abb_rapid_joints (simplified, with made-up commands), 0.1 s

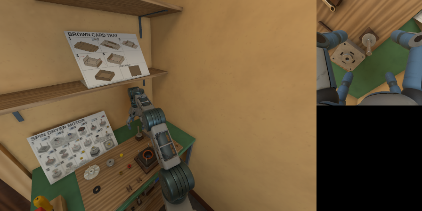R joints 10 -15 44 47 -6 89 -10, 717 17 177, 0 0 -100, 94 35 0, 114, tips 0 -67 157, 67 0 157, 0 67 158, -67 0 158. Torso joints 584. Base. Camera 24 129 731, 80 -33 -50, -38 -93 0
MoveAbsJ [10.3,-14.7,44.2,47.1,-5.9,88.7,-10.3], v10, fine, tool0;
g_MoveTo 114.5;
Set_thumb [0.0,-67.0,157.0];
Set_index [66.8,0.0,157.5];
Set_middle [0.0,66.5,157.6];
Set_ring [-66.7,0.0,157.6];
Set_torso [584.0];
Set_base [0.0,0.0,0.0];

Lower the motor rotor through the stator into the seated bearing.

MoveAbsJ [11.4,-16.5,44.2,49.0,-3.9,86.9,-11.6], v80, fine, tool0;
g_MoveTo 90.8;
Set_thumb [0.0,-53.5,157.6];
Set_index [54.5,0.0,157.5];
Set_middle [0.0,54.5,157.6];
Set_ring [-54.4,0.0,157.6];
Set_base [0.1,0.0,0.0];
